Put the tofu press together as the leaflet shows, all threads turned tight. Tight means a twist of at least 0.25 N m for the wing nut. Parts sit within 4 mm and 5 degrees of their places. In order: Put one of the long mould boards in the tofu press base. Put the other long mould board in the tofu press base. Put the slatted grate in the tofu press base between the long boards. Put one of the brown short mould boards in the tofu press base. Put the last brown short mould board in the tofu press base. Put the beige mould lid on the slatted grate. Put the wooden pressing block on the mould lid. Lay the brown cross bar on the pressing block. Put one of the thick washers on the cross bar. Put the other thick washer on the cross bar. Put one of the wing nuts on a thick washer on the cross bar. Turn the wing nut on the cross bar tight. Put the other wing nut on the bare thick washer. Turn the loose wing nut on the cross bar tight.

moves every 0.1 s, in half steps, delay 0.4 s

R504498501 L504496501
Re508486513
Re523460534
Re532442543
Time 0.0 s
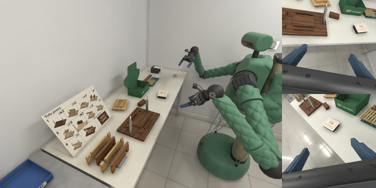C530 R614622612441563449444514582110e713680693 L577631450448566554567493574110e681679366

Re534436544
R502496502
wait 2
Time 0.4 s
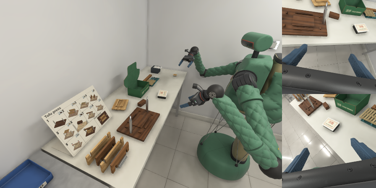C530 R614622612441563449444514582110e715676697 L577631451448566554567492574110e681679366

hold
hold
hold
B500502500
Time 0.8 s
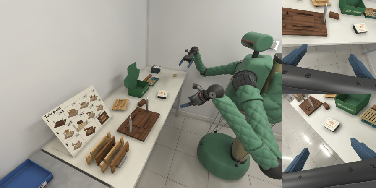C530 R614622611441563449444514582110e717673699 L577631450448566554567492574110e681678366

B500507500
B501512500
B502517500
B502523500
B502528500
B503532500
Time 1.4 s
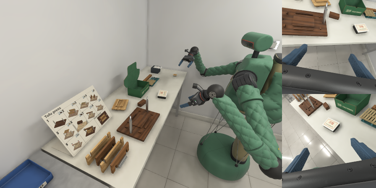C530 R613623611441563449444514582110e716673698 L576631450448566554567493574110e680679365

B503537500
B503542500
B504545500
B505550500
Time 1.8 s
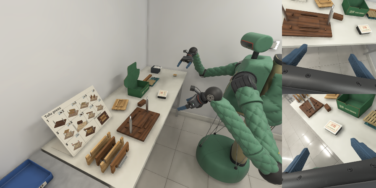C530 R607623603441563449444514582110e709673690 L570631442448566554567492574110e674679358

B504552500
B504555500
B505556500
B505558500
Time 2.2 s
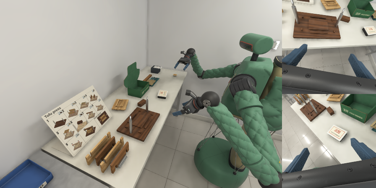C530 R596622589441563449444514582110e698673676 L559631428448566554567493574110e663679344

B505559500
B505561500
B505560500
B505560500
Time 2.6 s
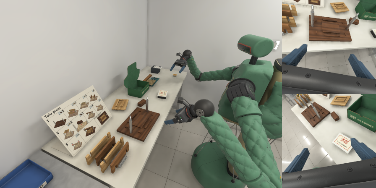C530 R582622570441563449444514582110e684673657 L544631409448566554567492574110e648679325

B505559500
B505557500
B505556500
B505554500
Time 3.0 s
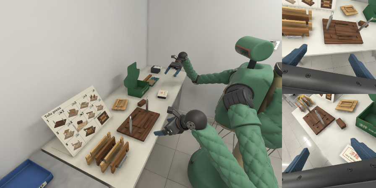C530 R565623550441563449444514582110e668673637 L528631389448566554567492574110e632679304

B504551500
B504547500
B504543500
B503540500
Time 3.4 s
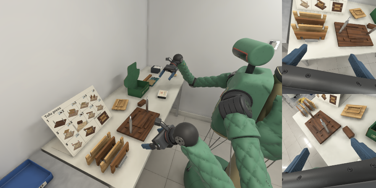C530 R550622530441563449444514582110e652673617 L512631369448566554567492574110e616679285

B503536500
B503531500
B502526500
B501521500
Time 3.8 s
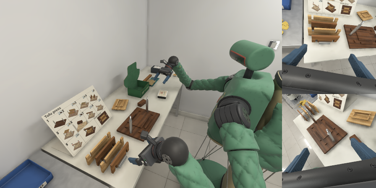C530 R537622514441563449444514582110e640673601 L499631353448566554567492574110e603679268

B501515500
B501510500
B501505500
hold
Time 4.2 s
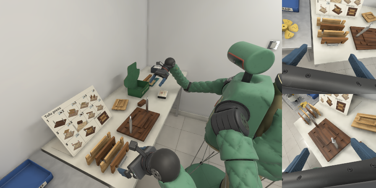C530 R528623503441563449444514582110e631673590 L491631342448566554567492574110e594679257

hold
hold
hold
Re501492504
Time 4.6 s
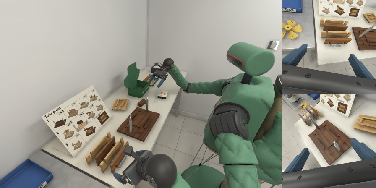C530 R525622499441563449444514582110e628673586 L488631338448566554567492574110e592679253

Re517466523
Re529446537
Re530438539
Re531436537
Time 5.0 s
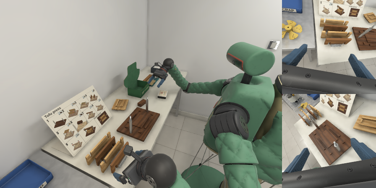C530 R525622499441563449444514582110e628673586 L488631338448566554567492574110e592679253

Re529436533
Re528434531
Re524436526
Re525438524
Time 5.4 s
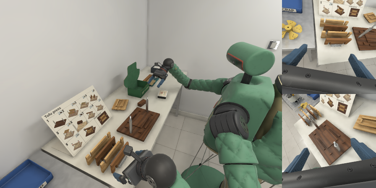C530 R525623499441563449444514582110e633663593 L488631338448566554567492574110e592679253

Re521438519
Re520438517
Re522438517
Re516440513
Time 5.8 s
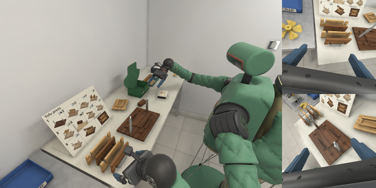C530 R525623499441563449444514582110e640649600 L488631338448566554567492574110e592679253

Re515444510
Re513444508
Re517438509
Re513442506
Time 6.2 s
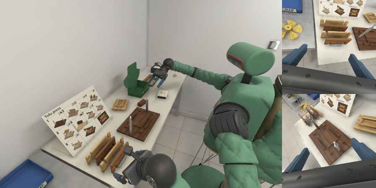C530 R525623499441563449444514582110e645635604 L488631338448566554567492574110e592679253

Re512446504 Le494498499
Re504460501
hold
hold
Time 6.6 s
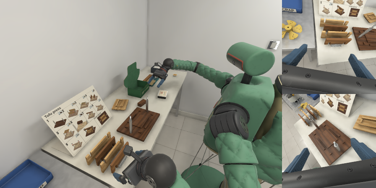C530 R525623499441563449444514582110e649621606 L488631338448566554567492574110e592679253

hold
hold
R488504474502496498500
R472510443505492497460
